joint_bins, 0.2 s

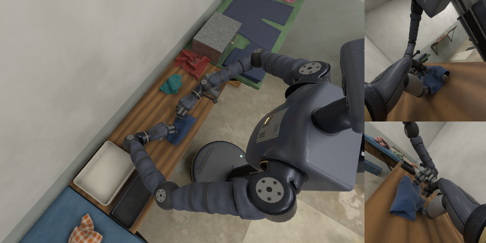R joints 44 41 -81 93 -28 22 75, 463 0 29, 14 60 -79, 16 77 61, 33, tips 15 23 124, 23 71 125, 6 72 125, -10 40 66, -21 39 59. L joints 52 30 -72 53 -43 93 67, 456 113 29, -33 -52 -79, 42 67 -61, 33, tips 15 -23 125, 24 -71 126, 6 -71 125, -10 -40 66, -21 -39 60. Torso joints 716. Base. Camera 311 347 876, 14 -35 -92, -85 -52 7

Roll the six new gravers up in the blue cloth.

146 125 111 126 123 128 142 92 128 128 128 128 128 128 128 128 128 128 128 128 128 128 128 128 128 128 127 128 128 128 83 128 126 128 128 129 128 128 129 128 128 128 128 128 128 128 128 128 128 128
